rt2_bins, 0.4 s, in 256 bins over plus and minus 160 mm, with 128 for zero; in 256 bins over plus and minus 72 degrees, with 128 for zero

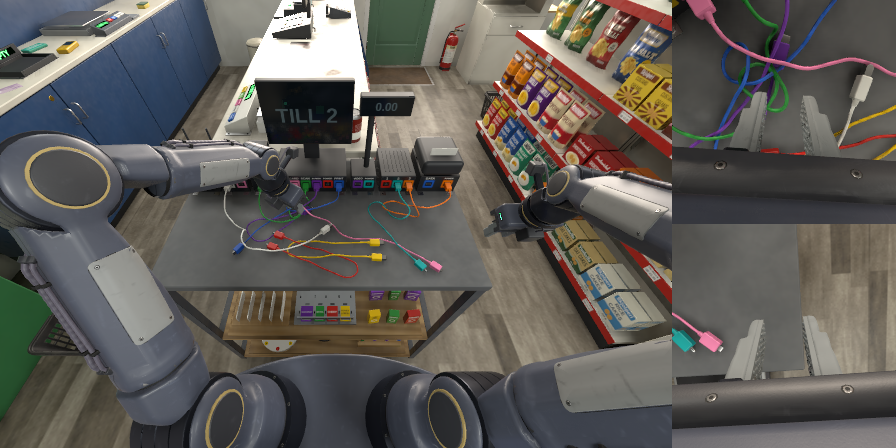R 415 -383 1010, 34 0 -94, 1 -100 0, 31. L 545 115 955, 28 -20 -94, -57 -82 0, 29. Base. Head 0 52. Camera 48 0 1506, 62 0 -79, 0 -100 0

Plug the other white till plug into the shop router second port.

0 128 128 128 128 128 128 183 104 71 125 129 127 109 181 128 128 128 128 128
